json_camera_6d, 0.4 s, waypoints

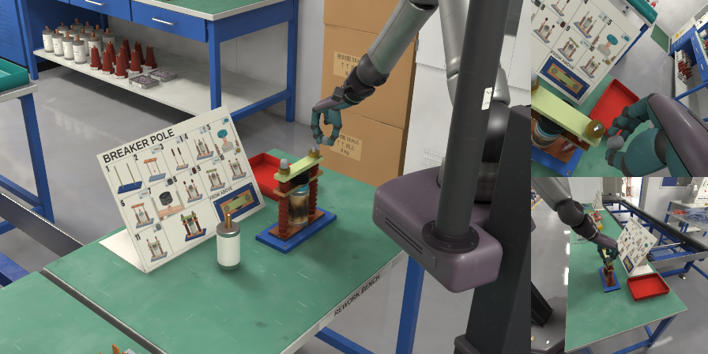R 153 -97 1676, 0 88 48, -76 -31 57, 15, tips 16 31 124, 25 60 126, 6 61 126, -10 41 56, -22 40 52. Camera 1756, 1 -88 -48
{"arm": {"position": [0.153, -0.097, 1.676], "rotation": [-0.649, 0.364, -0.668, -0.761, -0.312, 0.569], "gripper": 0.015, "thumb": [0.016, 0.031, 0.124], "index": [0.025, 0.060, 0.126], "middle": [0.006, 0.061, 0.126], "ring": [-0.010, 0.041, 0.056], "little": [-0.022, 0.040, 0.052]}}

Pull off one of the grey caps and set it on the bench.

{"arm": {"position": [0.220, -0.028, 1.750], "rotation": [-0.649, 0.359, -0.671, -0.761, -0.316, 0.567], "gripper": 0.012, "thumb": [0.015, 0.033, 0.124], "index": [0.025, 0.059, 0.126], "middle": [0.006, 0.060, 0.125], "ring": [-0.010, 0.041, 0.056], "little": [-0.022, 0.040, 0.052]}}
